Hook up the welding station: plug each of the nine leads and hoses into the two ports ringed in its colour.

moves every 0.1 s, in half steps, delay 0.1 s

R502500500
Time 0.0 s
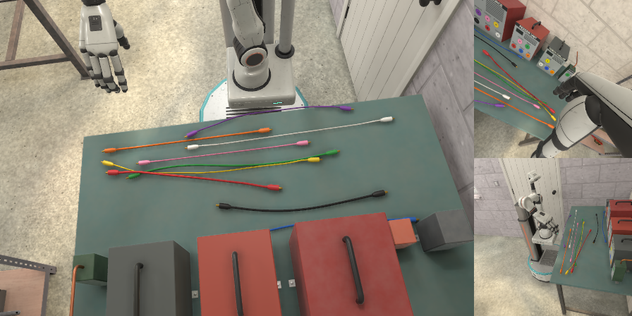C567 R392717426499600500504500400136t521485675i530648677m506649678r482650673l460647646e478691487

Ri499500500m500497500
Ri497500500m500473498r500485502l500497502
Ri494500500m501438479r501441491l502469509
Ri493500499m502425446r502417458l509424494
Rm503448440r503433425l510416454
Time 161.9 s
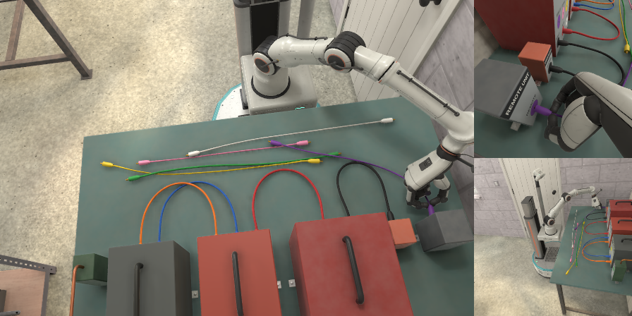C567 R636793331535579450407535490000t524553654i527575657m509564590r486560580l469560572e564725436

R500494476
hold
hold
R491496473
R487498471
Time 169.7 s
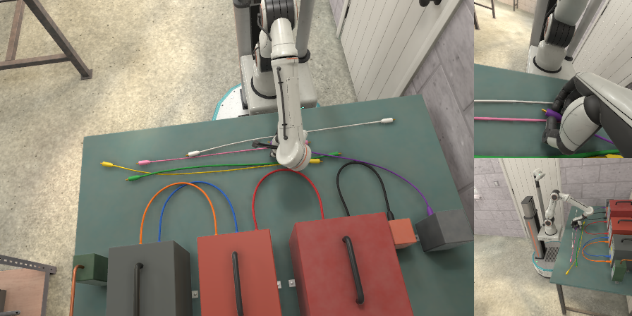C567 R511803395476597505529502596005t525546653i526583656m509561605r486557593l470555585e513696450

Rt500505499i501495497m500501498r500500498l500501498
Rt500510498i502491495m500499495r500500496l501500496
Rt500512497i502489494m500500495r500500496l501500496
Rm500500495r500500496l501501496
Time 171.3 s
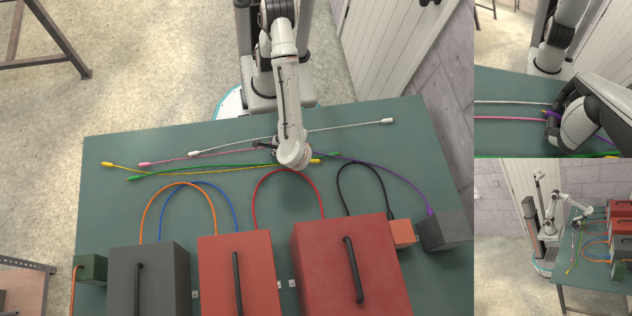C567 R512801395476597506527501596001t524550654i526580657m509564589r486560580l469559572e513696451

R518420478503470506500
R523426474503466506500
R525440471501464508500
R529450467501464508500
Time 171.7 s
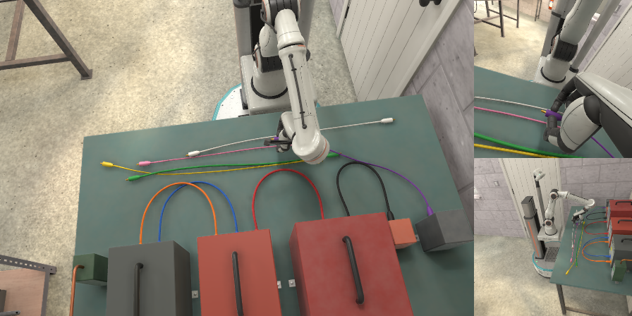C567 R516783390473596500504501600001t524550654i526580657m509564588r486561580l469559572e516695454

R531462465501464508500
R532474463499464508500
R534482460499462508500
R536488460499462506500
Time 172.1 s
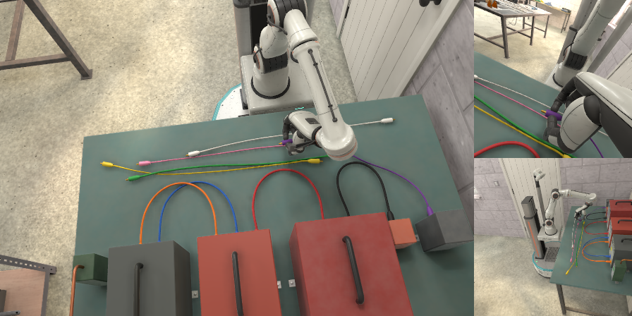C567 R522776382469595491476501597001t524550654i526580657m509564588r486561580l469559572e521696450

R536492458497462506500
R536496458497464506500
R536500458496464504500
R536502458494464505500
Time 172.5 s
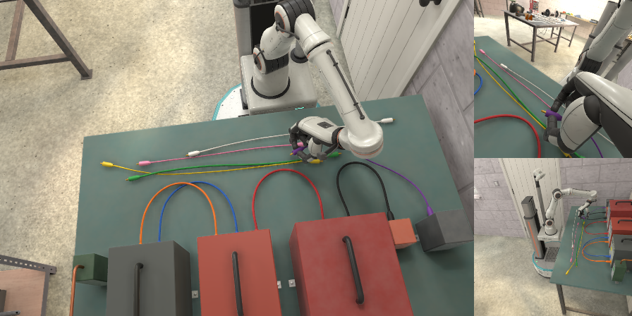C567 R529774373468593483453500588001t524550654i526580657m509564588r486561580l469559572e525698448

R536500458494462505500
R536500458494462503500
R536500458494464503500
R536500458494464503500
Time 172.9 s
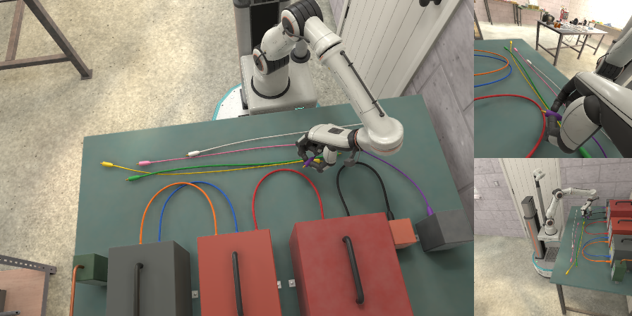C567 R538775363471591472431500572001t524550654i526580657m509564588r486561580l469559572e530700447

R536500458492462503500
R534500458492462501500
R534498458494464501500
R536498458494464501500
